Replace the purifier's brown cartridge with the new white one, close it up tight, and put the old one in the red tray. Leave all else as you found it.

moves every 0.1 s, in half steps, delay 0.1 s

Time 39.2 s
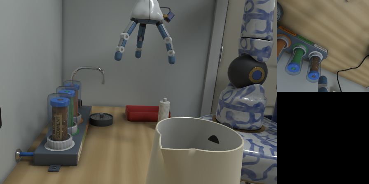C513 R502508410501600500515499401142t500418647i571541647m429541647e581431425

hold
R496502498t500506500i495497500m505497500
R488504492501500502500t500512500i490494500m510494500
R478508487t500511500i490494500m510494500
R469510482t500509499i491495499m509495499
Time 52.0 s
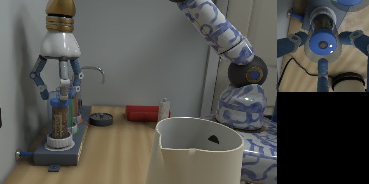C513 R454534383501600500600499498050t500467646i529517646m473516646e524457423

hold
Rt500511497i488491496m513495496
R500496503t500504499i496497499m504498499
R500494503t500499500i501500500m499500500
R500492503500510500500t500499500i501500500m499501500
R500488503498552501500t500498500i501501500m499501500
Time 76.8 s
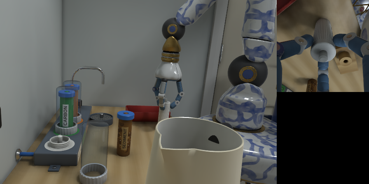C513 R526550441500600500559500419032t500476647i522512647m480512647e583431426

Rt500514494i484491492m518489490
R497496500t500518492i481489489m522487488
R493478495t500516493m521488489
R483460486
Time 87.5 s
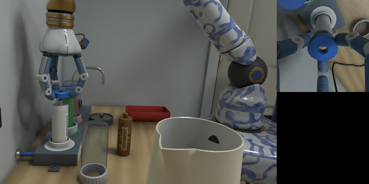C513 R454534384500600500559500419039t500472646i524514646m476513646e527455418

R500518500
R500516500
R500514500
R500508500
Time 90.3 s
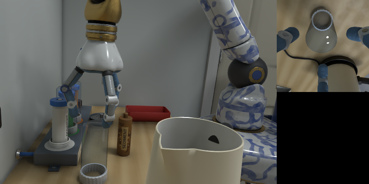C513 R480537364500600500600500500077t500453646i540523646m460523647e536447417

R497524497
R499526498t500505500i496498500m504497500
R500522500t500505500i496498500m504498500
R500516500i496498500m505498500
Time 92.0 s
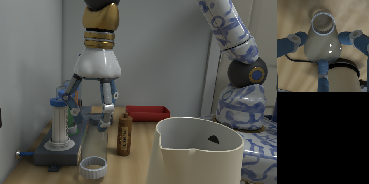C513 R478536365500600500600500500050t500467646i529517646m472517646e536447418

R467406526
R467406526
R466406527
R461410531
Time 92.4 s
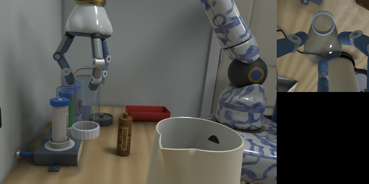C513 R471515370500600499600500500050t500467646i529517646m472517646e537446419

R448436540
R434464549
R439486548
R451496538
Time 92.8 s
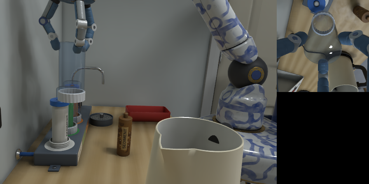C513 R459503380500600499600500500050t500467646i529517646m472517646e529452419

R473500521
hold
hold
R500498500501500502500
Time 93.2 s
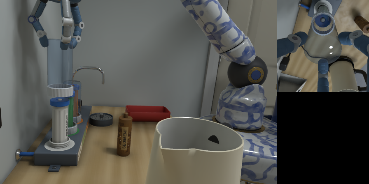C513 R454503384500600500600500500050t500467646i529517646m472517646e527455419

Rm517488493
R500500500
R498506501
R498512501
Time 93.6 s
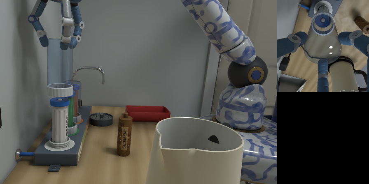C513 R454503384500600500600500500050t500467646i528517646m471517646e527455419

R498516501
R500520500
R500530500
R500540500
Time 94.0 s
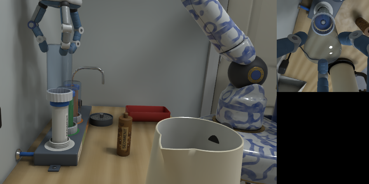C513 R454508384500600500600500500050t500467646i528517646m471517646e527454420

R500558500
R501576502
R501578502
R502568499
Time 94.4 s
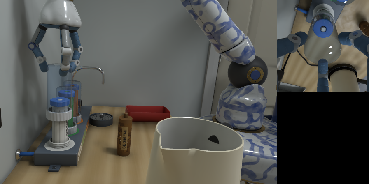C513 R454522384500600500600500500050t500467646i528517646m471517646e526455422

R502550499
R500532500
R500518500
R500512500
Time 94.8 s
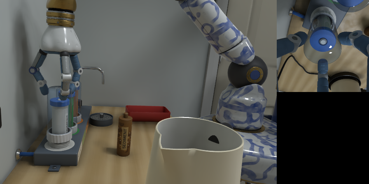C513 R454533384500600500600500500050t500467646i528517646m471517646e525456423

R500506500
hold
hold
R500500500500550500500i484489494
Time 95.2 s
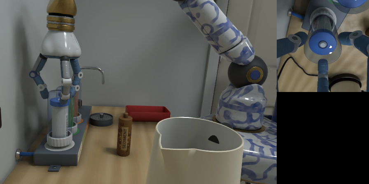C513 R454534384500600500600500500050t500467646i528517646m471517646e525456423

R500500500500600500500
R500500500498614501500
R501500502498614501500
R501500502497614500500
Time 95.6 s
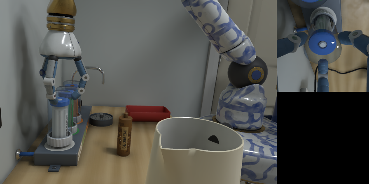C513 R454534384500600500568500427050t500467646i528516646m471517646e527455418

R501502502499616498500
R501500502500616500500i484491494m517487494
R501500502500614500500
R501502502498616501500
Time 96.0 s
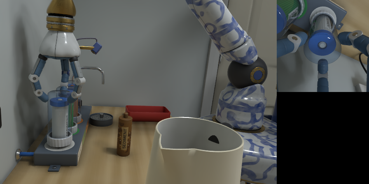C513 R454534384500600500486500401050t500467646i528517646m471517647e529454414

R501502502498616501500
R501502502499616498500
R501502502499616498500
R501502502500614500500
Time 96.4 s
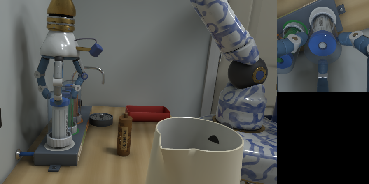C513 R454534384500600500414500449050t500467646i528517646m471517647e530453410

R501502502500614500500
R501502502497616500500
R503502500497618500500
R503502500500616500500
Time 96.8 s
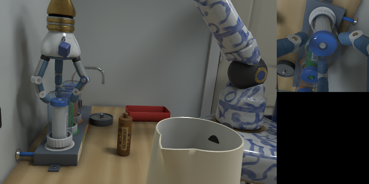C513 R454534384500600499406500535050t500467646i528517646m471517647e532453405

R503502500500614500500
R501502502499614498500
R501502502499610498500
R503502500500566500500
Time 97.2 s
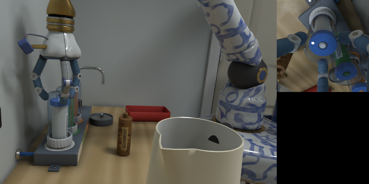C513 R454534384500600500467500594050t500466646i529516646m472516647e533454401

R503502500500520500500
R503502500500504500500
hold
hold
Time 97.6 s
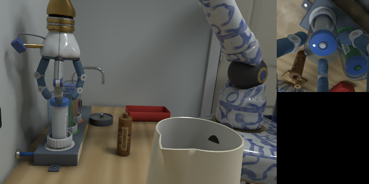C513 R454534384500600500477500597051t500466646i529516646m472517647e533454400

Rt500511497i487493495m512490495
R503500500t500504499i495497499m504497499
R503498500t500499500i501500500m499500500
R502494499500490500500t500499500i501500500m499500500
R500488500500448500500t500498500i501501500m498501500
R500484500500404500500t500498500i501501500m498501500
R500490500500388500500t500497500i502501500m498501500
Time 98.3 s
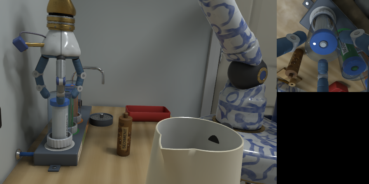C513 R454533384500600500451500587056t500464646i532518646m470518647e533453402

R500498500500386500500t500499500m498501500
R500500500500382500500t500499500m497502500
R500498500500384500500m498501500
R500498500501384502500i501501500
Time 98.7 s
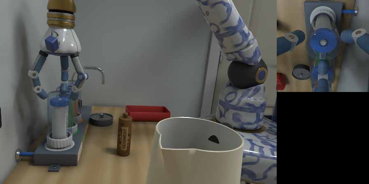C513 R455532384500600500401500516060t500462646i533519647m467519647e532453407

R500500500501384502500t500499500
R500500500502384499500
R500500500502384499500
R500500500502384499500
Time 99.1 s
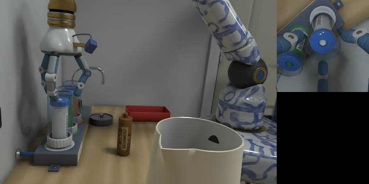C513 R454532384500600500425500433062t500461646i534519647m467519647e530453411

R500500500502384499500
R500500500500386500500
R501500502500386500500
R501500502501386502500
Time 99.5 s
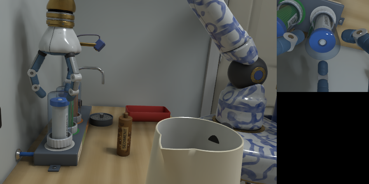C513 R454532384500600500505500400062t500461646i534519646m467519647e528454416

R500500500501386502500
R499502498502384499500
R500504500502384499500
R500508500500384500500
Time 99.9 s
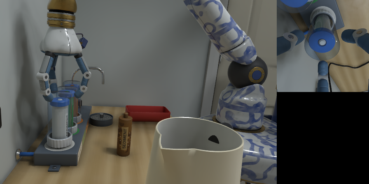C513 R454532384500600500581500441062t500461646i534519646m467519647e526455420

R500508500500392500500
R500504500500436500500
R502500499500478500500
hold
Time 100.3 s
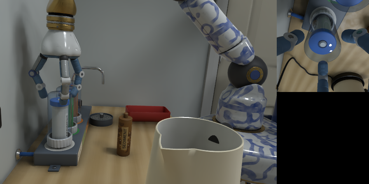C513 R454534384500600500600500500062t500461646i534519646m467519647e525456423

R500500500
Rt500502500i498499500m503498499
Rt500504500i496498500m505497499
R500502500t500504500i496498500m505497500
Rt500504500i496498500m504498500
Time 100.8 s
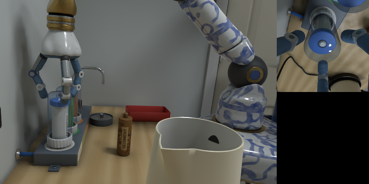C513 R455534384500600500600500500056t500464646i532518646m470517646e525456423

R501502502t500499500i496498500m504498500
Rt500502500i496498499m504498499
R500502500500508500500t500509497i489494496m511493496
R500502500500550500500t500516495i482490493m519490492
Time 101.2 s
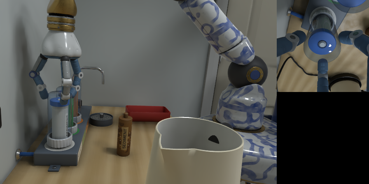C513 R455534384500600500600500499052t500464646i529517646m471516647e525456423

R500502500500594500500t500517495i480489492m520488492
R500500500500612500500
R501500502498616501500
R501500502498618501500
